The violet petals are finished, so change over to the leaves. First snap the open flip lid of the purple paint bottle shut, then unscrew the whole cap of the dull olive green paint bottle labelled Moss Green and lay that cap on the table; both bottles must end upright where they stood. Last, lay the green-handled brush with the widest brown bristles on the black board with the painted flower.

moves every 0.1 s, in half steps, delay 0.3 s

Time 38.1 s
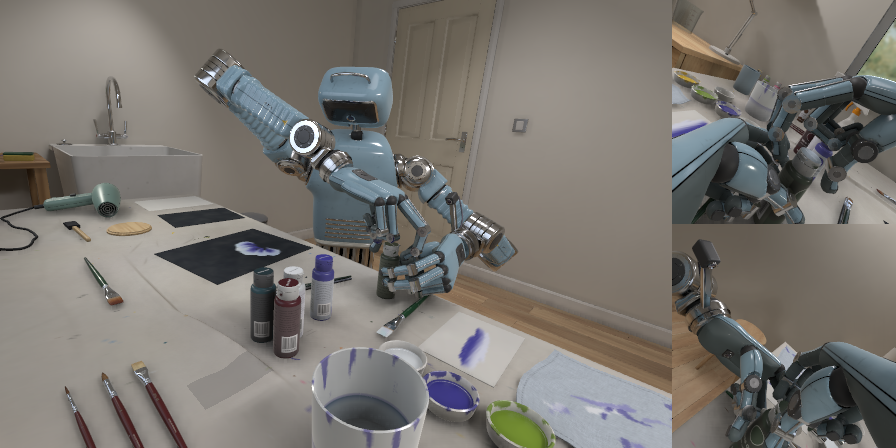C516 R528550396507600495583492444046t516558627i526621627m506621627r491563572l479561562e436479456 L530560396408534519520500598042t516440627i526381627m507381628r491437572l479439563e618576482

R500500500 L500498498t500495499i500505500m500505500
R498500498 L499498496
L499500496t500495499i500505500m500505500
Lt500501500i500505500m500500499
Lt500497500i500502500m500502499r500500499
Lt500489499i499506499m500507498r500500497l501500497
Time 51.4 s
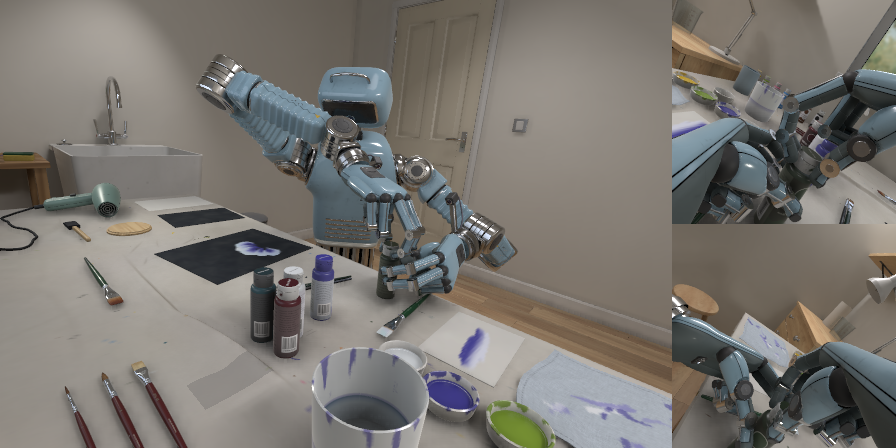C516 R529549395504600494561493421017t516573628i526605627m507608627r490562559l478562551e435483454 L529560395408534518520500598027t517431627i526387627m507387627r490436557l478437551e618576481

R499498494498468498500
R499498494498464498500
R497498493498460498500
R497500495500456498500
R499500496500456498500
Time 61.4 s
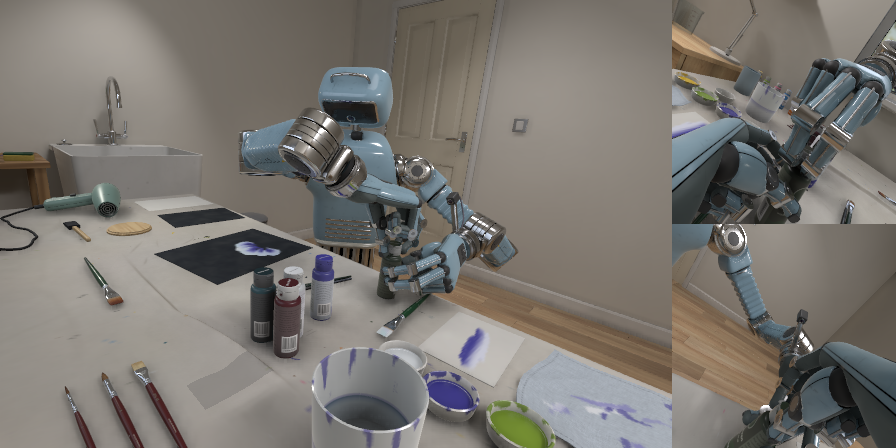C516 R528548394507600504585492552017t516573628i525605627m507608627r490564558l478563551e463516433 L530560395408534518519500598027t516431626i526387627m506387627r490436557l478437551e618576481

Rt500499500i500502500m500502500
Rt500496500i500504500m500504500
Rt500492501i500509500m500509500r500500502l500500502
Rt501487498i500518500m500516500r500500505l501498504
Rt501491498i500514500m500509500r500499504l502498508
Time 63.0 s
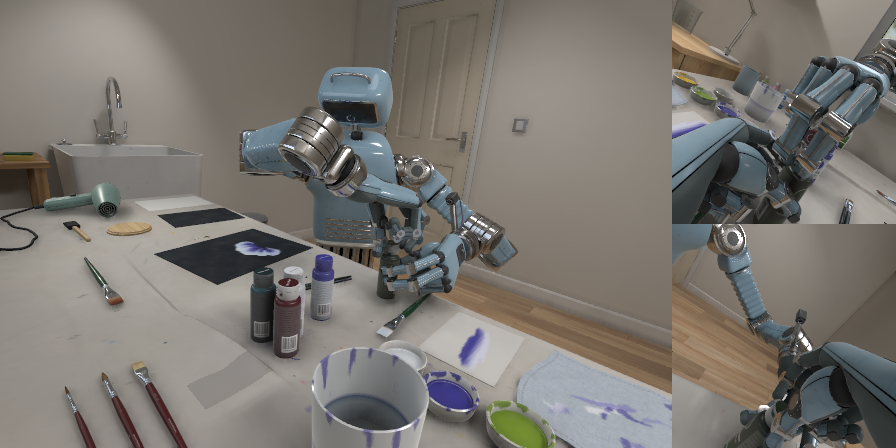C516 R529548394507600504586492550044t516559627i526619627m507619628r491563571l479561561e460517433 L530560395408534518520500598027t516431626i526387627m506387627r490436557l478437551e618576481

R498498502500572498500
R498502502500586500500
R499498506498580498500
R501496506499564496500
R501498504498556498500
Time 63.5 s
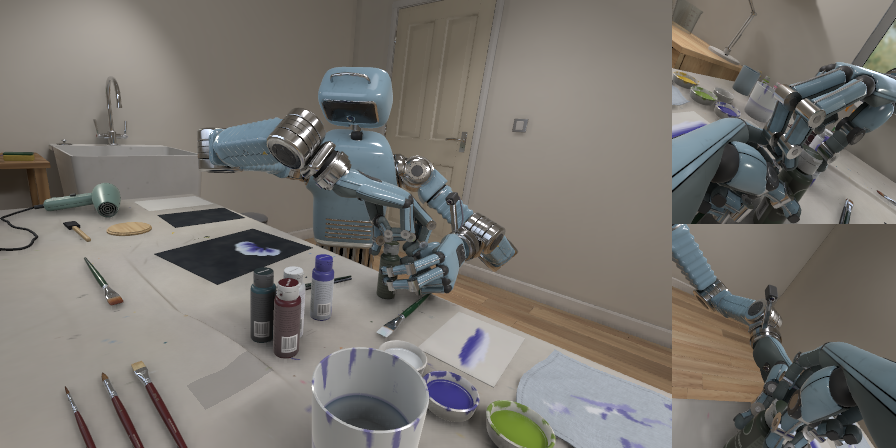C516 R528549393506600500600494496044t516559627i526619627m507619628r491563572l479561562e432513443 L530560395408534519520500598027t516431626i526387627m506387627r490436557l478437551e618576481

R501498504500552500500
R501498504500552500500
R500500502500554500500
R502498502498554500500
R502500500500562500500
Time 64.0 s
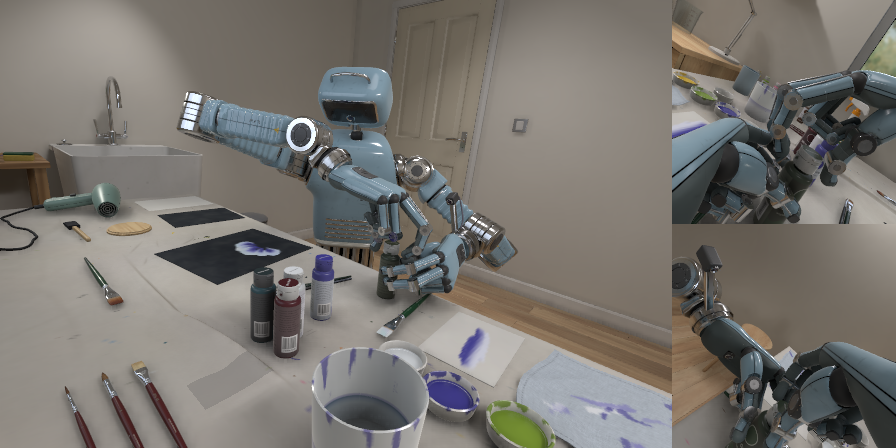C516 R528548394506600496581493441044t516559627i526619627m507619628r491563572l480561562e428497451 L530560395408534518520500598027t516431626i526388627m506387627r490436557l478437551e618576482

R504498499500580500500
R504498499500594502500
R504498501498600502500e646472464 Lt502483496
R502500500500602502500
R502500502500602502500e662492488
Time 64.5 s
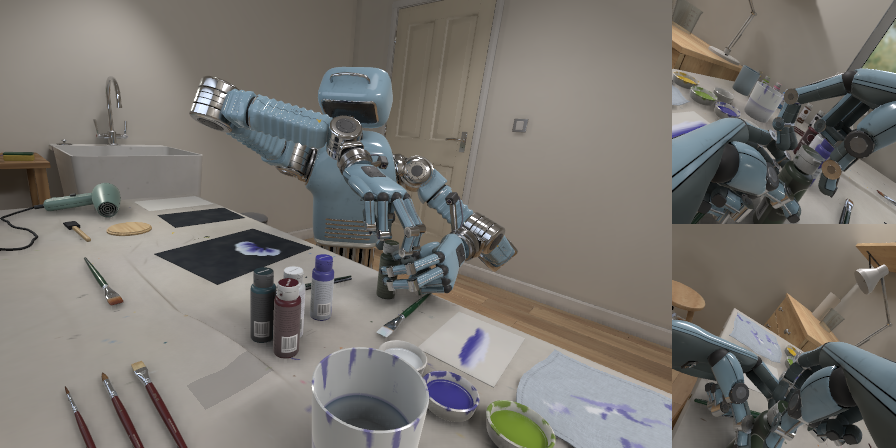C516 R529548394503600493530492405044t516559627i526619627m507619628r491563572l480561562e445492444 L529560395408534518520500598027t516431626i526387627m506387627r490436557l478437551e618576481

R504502503501602504500e661484512
R502502502501600504500e660480534
R502498502502586502500e639492540
R504496503500548500500
hold
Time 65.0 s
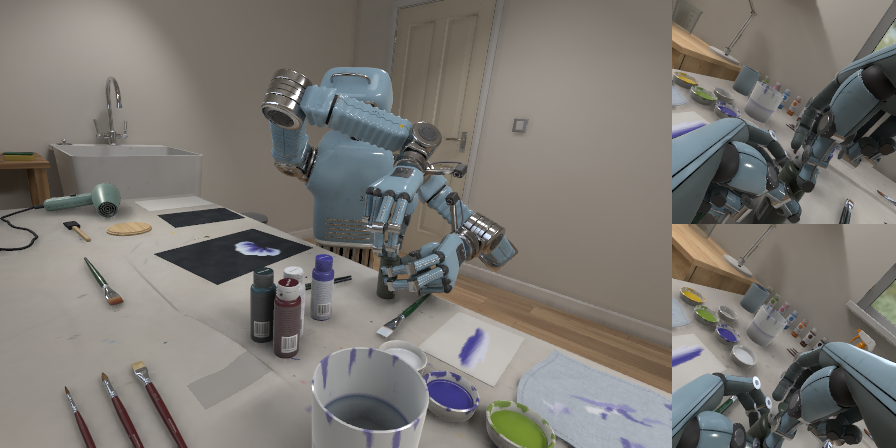C516 R529548394495600494439492421044t516559627i526619627m507619628r491563572l480561562e487487444 L530560395408534518520500598027t516431626i526388627m506387627r490436557l478437551e618576481

hold
R500500502
hold
Rt500502500i500498500m500497500
Rt500505500i500495500m500495500
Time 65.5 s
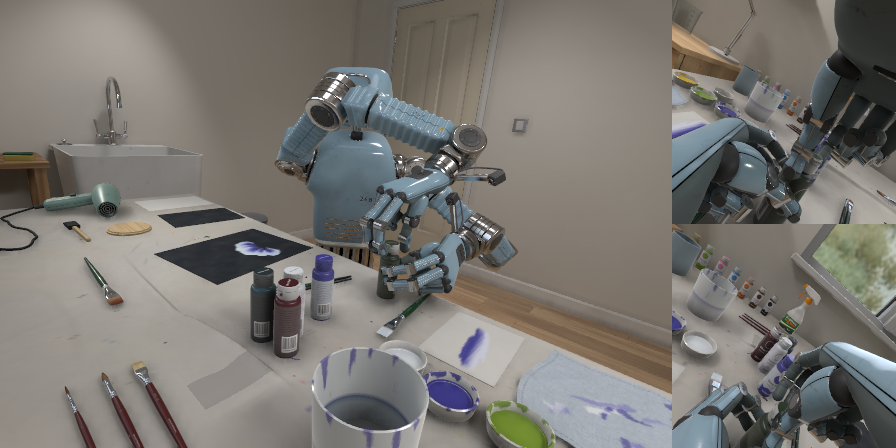C516 R529548394493600495418492443044t516559627i526619627m507619628r491563572l480561562e497487447 L530560395408534518520500598027t516431626i526388627m506387627r490436557l478437551e618576481

Ri500495500m500495500
Rt500504500i500495500m500495500
Rt500503499i500495500m500495500
Ri500495500m500495500
Rt500504500i500495500m500495500
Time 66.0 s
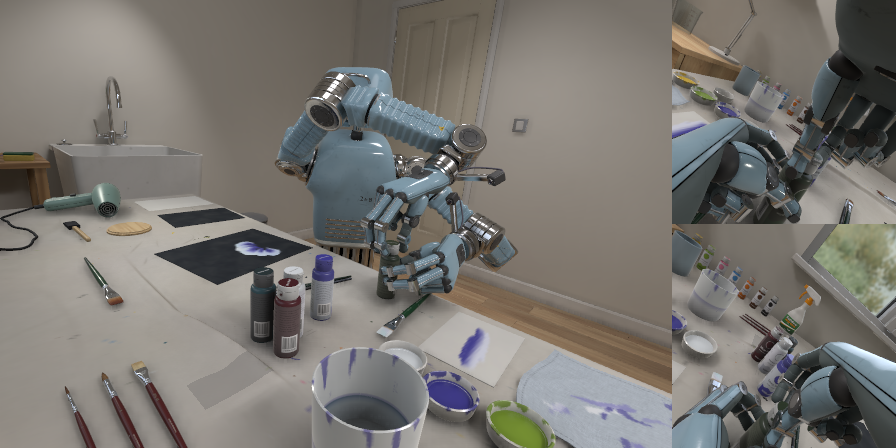C516 R529548394493600495418492443034t516564627i526614627m507614628r491563572l480561562e497487447 L530560395408534518520500598027t516431626i526388627m506387627r490436557l478437551e618576481

Rt500505502i500495500m500494500
Rt500505501i500495500m500500499
Rt500505500i500495500
Rt500505498i500498499m499496498r500500499
Rt501511497i499495498m499491498r500499496l501500497
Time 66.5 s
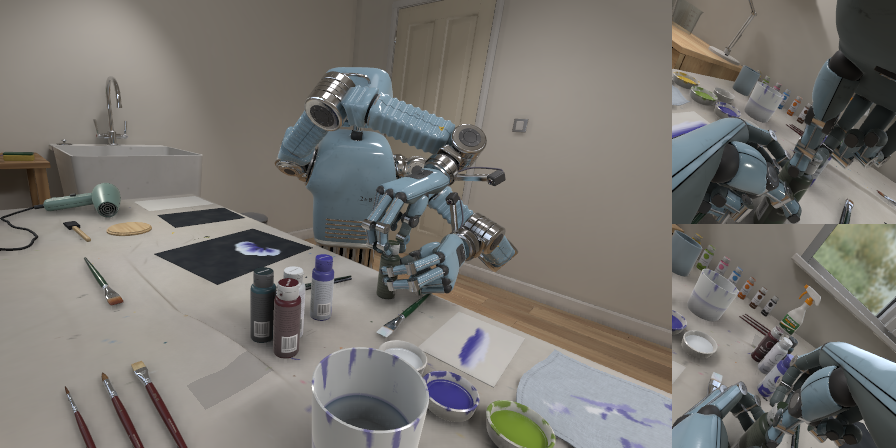C516 R529548394493600495418492443022t516569628i526607628m507608628r491563572l480561562e497487447 L530560395408534518520500598027t516431626i526388627m506387627r490436557l478437551e618576481

Rt501513497i498493498m499489498
R498498500500470500500r500500496l501500496
R498498500500432500500t501515493i499489498m500487497r500500496l501500497e417446506
R494498501500408500500t501516492i499489498r499500496l501500497
R496498501500398500500t502518491i499488498m500487497r499500496l500500497
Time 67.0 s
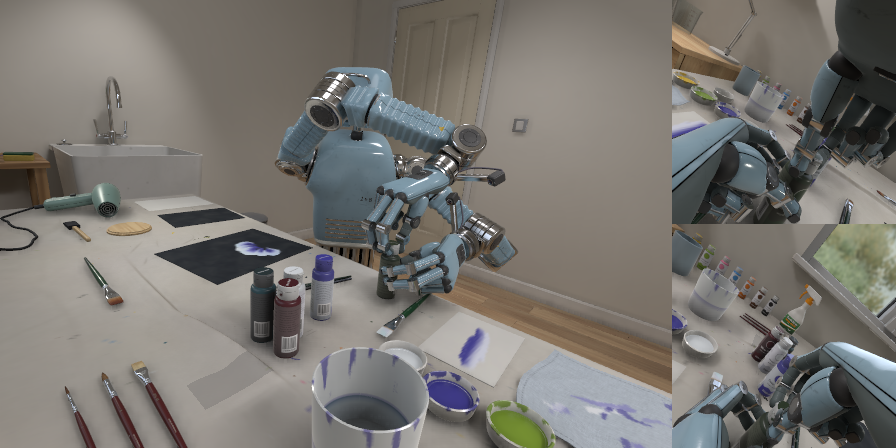C516 R529548394494600495424492436018t516571628i525606627m506607627r491562568l480561559e494486447 L530560395408534518520500598027t516431626i526388627m506387627r490436557l478437551e618576481

R496498501500394500500t502520491i498488497m500486497r499500496l500500497e342486507
R495496503500394498500t502521491i498487497r500500496l500500497
R496496501500394498500m499486496r500500496l500500497e340524523
R496498501500396498500r500501497l500501497
R496498501500410498500e405528528
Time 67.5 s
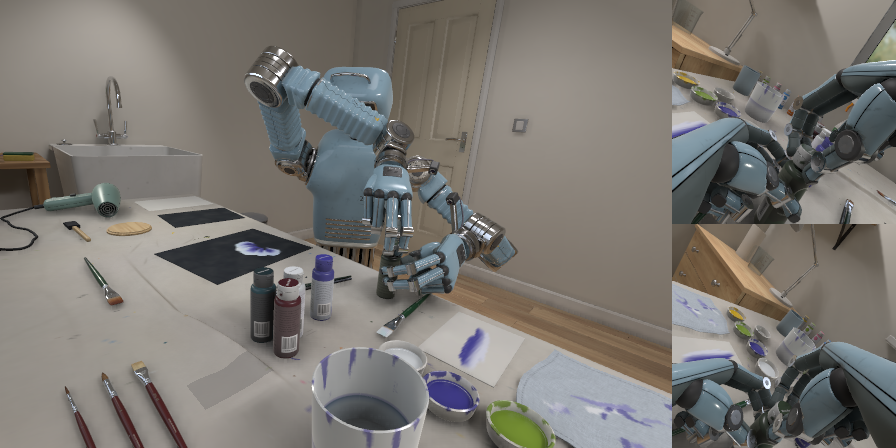C516 R529548394500600492507492401017t516571627i526604627m507606628r491562562l479561554e456478449 L530560395408534518520500598027t516431626i526388627m506387627r490436557l478437551e618576481

R496496499498436498500e452504525
R498496498498454498500r499502498
R498496498500462498500
R497496495500464498500e479530492
R499496496500464500500
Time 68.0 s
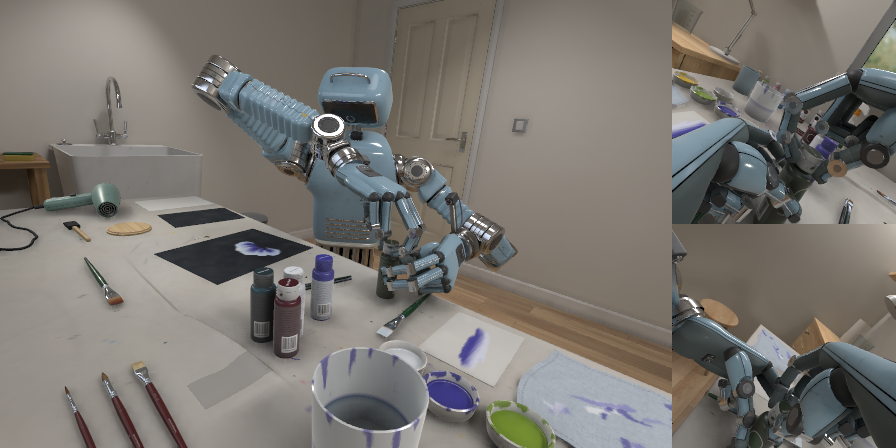C516 R529548395505600494572492431017t516572627i527604627m506606628r491563559l478562551e434482455 L529560395408534518520500598027t516431626i526388627m506387627r490436557l478437551e618576481

R499496496500456500500e467604463
R498496498500446500500
R496496497500440498500
R500498498500434498500
R501502496500426498500
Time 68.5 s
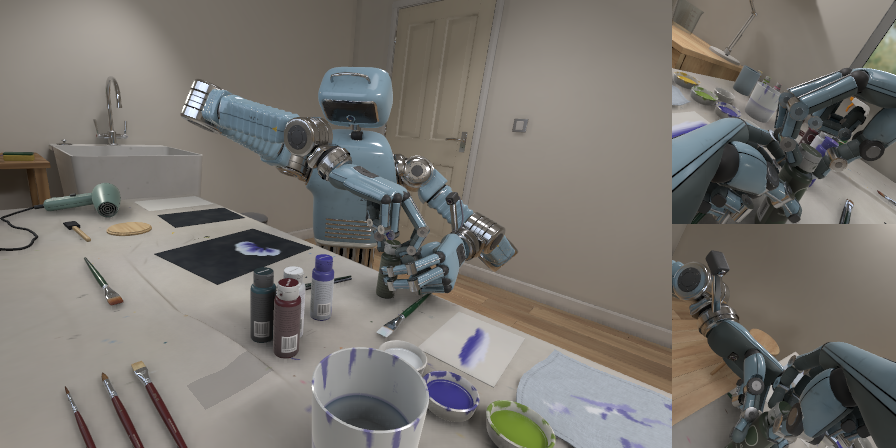C516 R528548394506600497594493465017t516572627i527604627m506605628r490564558l478562551e428501448 L529560395408534518520500598027t517431626i526388627m506387627r490436557l478437551e618576481

R498500498502420500500e601544445
R500498500502444500500
R502492500500476500500
hold
hold
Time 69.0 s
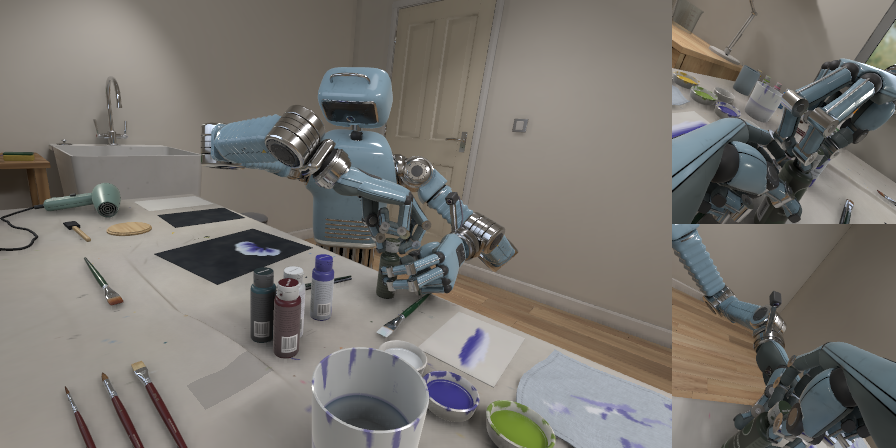C516 R529547394508600502596491527017t516572627i527604627m506606628r490564558l478562551e445515436 L530560395408534518520500598027t517431626i526388627m506387627r490436557l478437551e618576481

hold
hold
R500480502
R493464503502504500500
R469472510500518500500
R441492521500536502500
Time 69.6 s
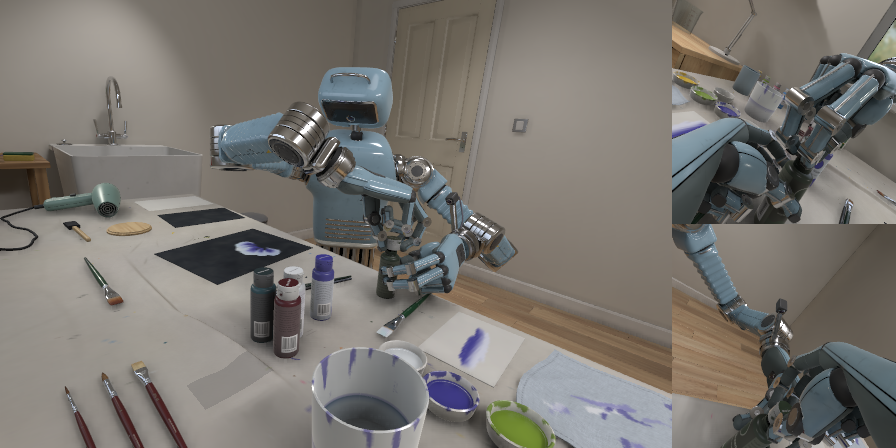C516 R528546394508600502595492529017t516572627i527604627m506606628r490564558l478562551e447514436 L529560395408534518520500598027t517431626i526388627m506387627r490436557l478437551e618576481

R418506530502548502500
R409514537502554500500
R407518538500556500500e383476605
R407518538500554502500e402472613
R409518537502554502500t502520492i497486496m500486495r500501499e422472615
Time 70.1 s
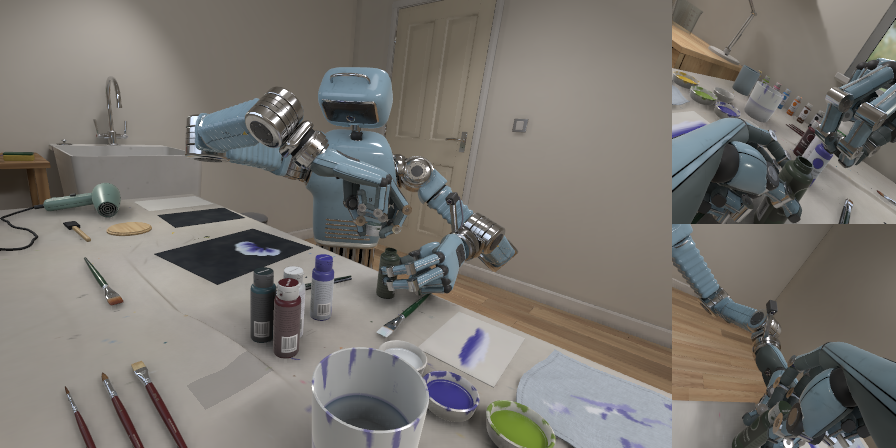C516 R514542399506600500600494500017t516572627i527604627m506606628r490564558l478562551e421511451 L529560395408534519520500598027t517431626i526388627m506387627r490436557l478437551e618576481

R411524535502552502500
R424538532502544500500
R442552525502534500500
R467568514502520502500
R489574504
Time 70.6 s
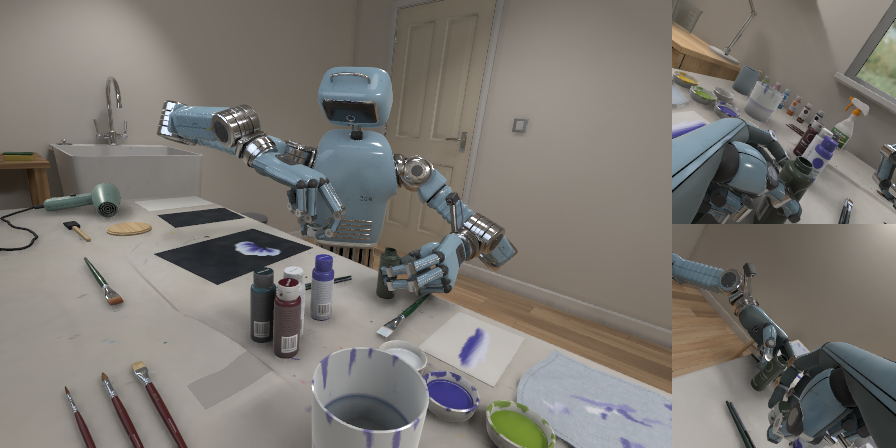C516 R489548408505600496587494451017t516571627i527604627m506605627r490565557l478562551e400505481 L529560395408534519520500598027t517431626i526388627m506387627r490436557l478437551e618576482

R498564500
R500546500
R500532502
R500520500
R502510500
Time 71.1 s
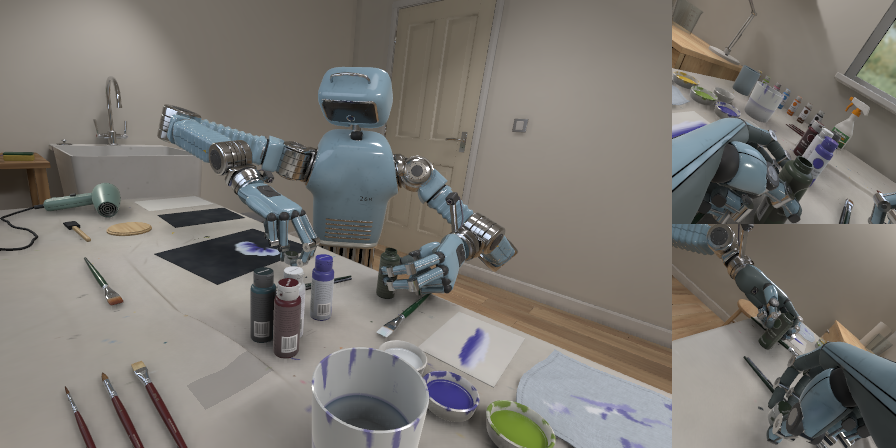C516 R483566410504600497580495440017t516571627i527603627m506605627r490565557l478562551e398508484 L530560395408534518520500598027t517431626i526388627m506387627r490436557l478437551e618576482

R500508500
R500508500
hold
Rt502515494i497490497m500490497 Lt501487498i498511498m500511497
Rt501505498i499497499m500496499 Lt500496499i499504499m500504499
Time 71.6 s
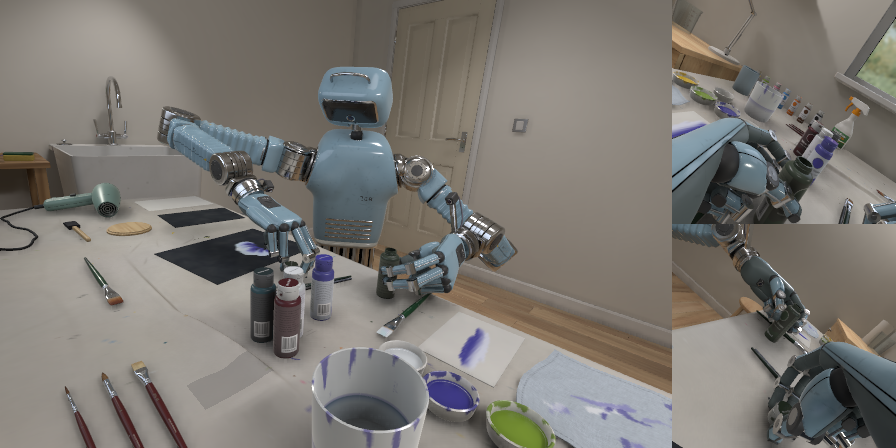C516 R483568411503600497580495440017t516571627i527603627m506605627r490565557l478562551e398508483 L529560395408534518520500598027t516431626i526388627m506387627r490436557l478437551e618576481

Rt500499500i500501500m500501500 Lt500501500i500499500m500499500
Rt500497500i501503500m500503500 Lt500503500i500497500m500497500
Rt500496502i500504500m500504500 Lt500504501i500495500m500495500
Rt500487500i500513500m500512500r500499506l501498504 Lt500512501i500489500m500489500r500501506l501502504
Rt501488499i500514500m500513500r500499505l502497505 Lt500513501m500491500r500501505l501501504
Rt502497497i499508500m501507499r500499509l501500505 Lt500507501i500496500m500497500r500501509l501501507
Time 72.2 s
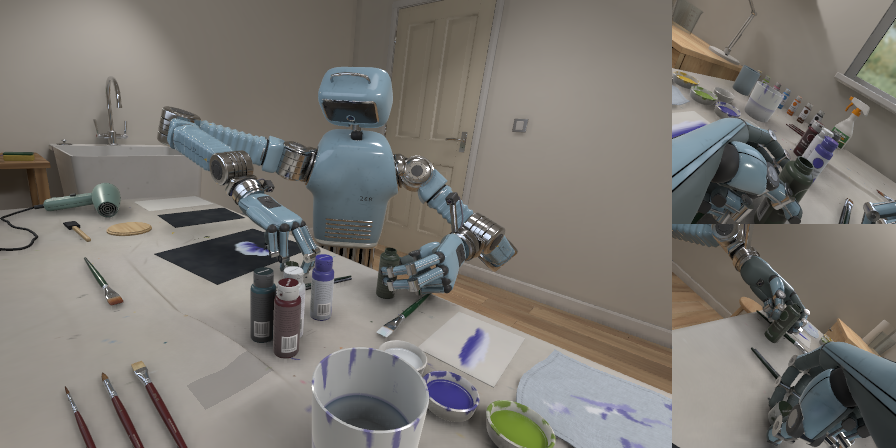C516 R483568410503600497580495440021t516569627i527607627m506608627r490565557l478562551e398508483 L530560395408534519520500598033t516434626i526385628m507384627r490436557l478437551e618576482

Rt502501499i499500500m501500500r500500505l501500504 Li500501500r500500505l501500503
Rt501502499m500497500 Lt500499500l501500502
R500504502m500498500r500500503l501500502 Lr500500503l501500502
Rt501500499l501500502
Rt501500500r500500503l501500502 Lr500500503l501500502
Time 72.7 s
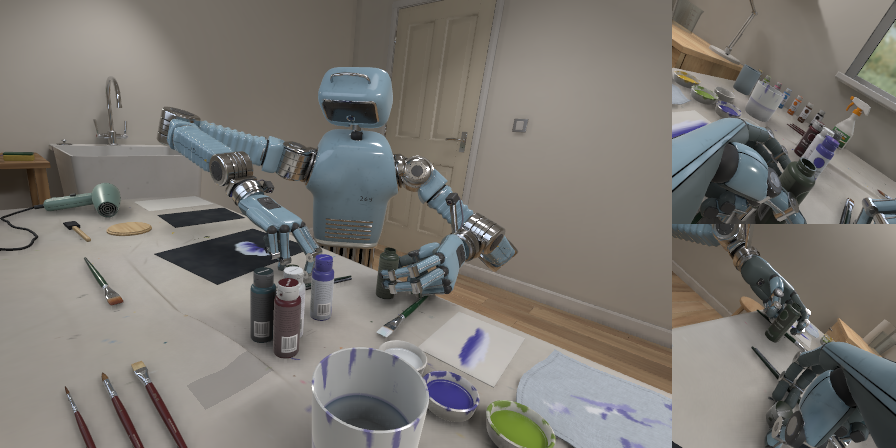C516 R483569410503600497580495440037t517564625i526618627m507619627r491563566l479561558e398509483 L529560395408534519520500598052t516445628i526377628m507377627r491437566l479439558e618576481

Rt500497500r500500503l501500502 Lr500500503l501500502
Rt500498500l501500502 Ll501500502
Rt500500501i500499500l501500502
Rt500501500 Ll501500501
hold
hold
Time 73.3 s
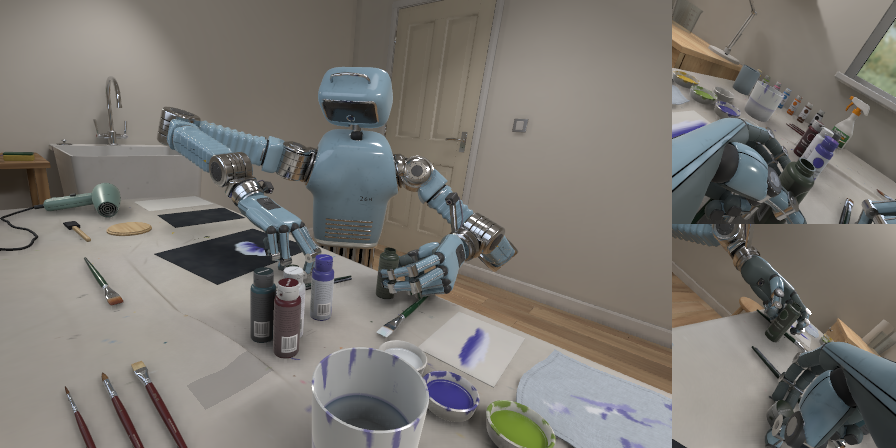C516 R483569411504600497580495440036t517564624i526617627m507617627r491563571l480560563e398509483 L529560395408534519520500598051t516445628i526377628m507377627r491437571l480439562e618576481

Rt500501500
Rt499497500
Rt500499500
hold
Ri500501501
Rt500501500
hold
Rt500500501
Rt499498501
Rt500502500
Rt499498501i500501500
Rt499500500
Rt500501500i500501500
R500504500500500500500t500498500
Rt500501500
Rt500502500
Rt500498501
Rt500501500
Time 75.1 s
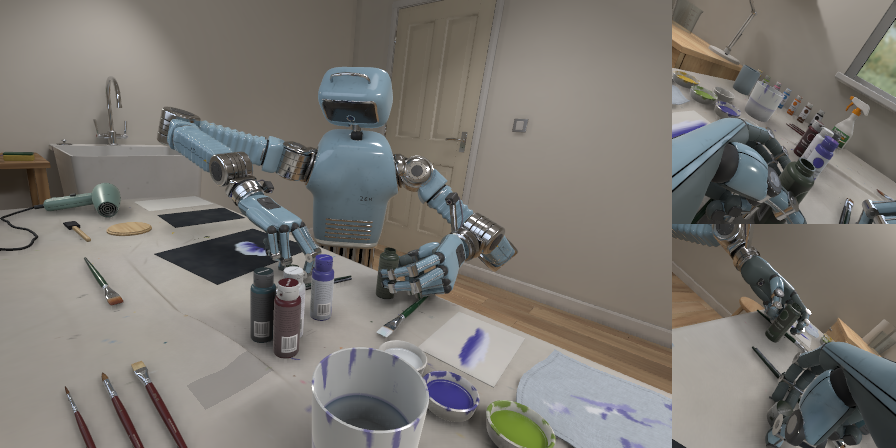C516 R483569411504600497580495440036t517565625i525617628m507617627r491563571l480560563e398509483 L529560395408534519520500598051t516445628i526377628m507377627r491437571l480439562e618576481

Rt500501500i500499500
Rt500501500
Rt500501499
Rt500499500
Rt500501500
Rt500497501
Rt501500500
Rt501501500
Rt500501500
hold
Rt500499500
Rt500501500
Rt500497500
R500500500t500500499
R500484500t500501500
R498462500t500500501 L502500500
R492446498500506500500t499494503 L519496498
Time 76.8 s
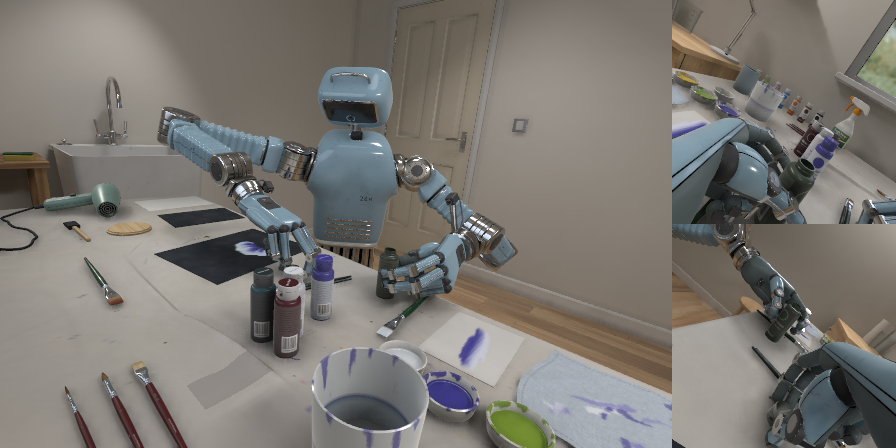C516 R483569410504600497580495440035t517565625i525616627m507617627r491563571l480560563e398509483 L529560395408534519520500598051t516445628i526377628m507377627r491437571l480439562e618576481

R479444494500514500500t499493503 L536496493
R450456486500530500500 L547494491
R421474478502548500500t501503498 L551488492
R407486475502556500500 L560476488
R404490472502558500500t500503499 L570462486
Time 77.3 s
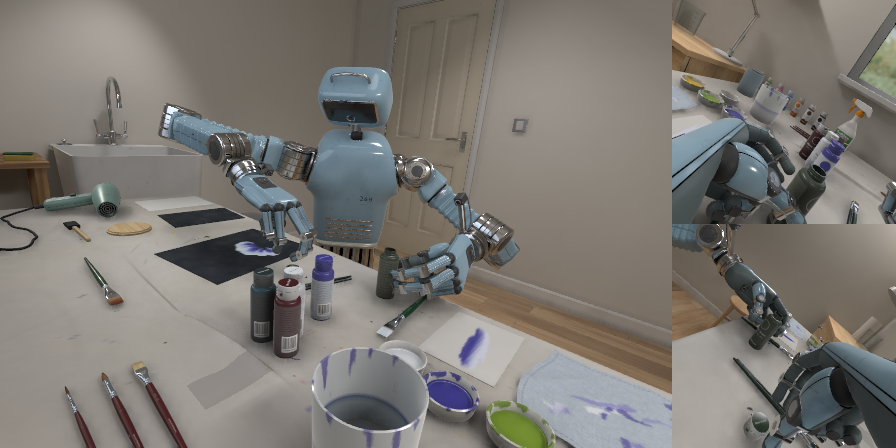C516 R477557409503600497572495431042t516558628i525616627m507617627r491563571l480560563e397506489 L536560394408534519520500598051t516445628i526377628m507377627r491437571l480439562e620574483

R404492472502560500500t500501500 L570448486
R404494472502560500500 L566436487
R404498472502560502500 L559426489
R402502472502560502500 L551422490
R402506472502558502500 L538434491
